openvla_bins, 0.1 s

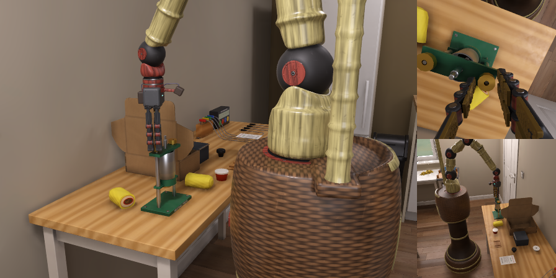R -166 11 1244, 1 97 26, -5 26 -96, 36. Base. Camera 1432, -1 -96 -26

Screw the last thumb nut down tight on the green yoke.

128 128 128 128 84 116 70 128 128 128
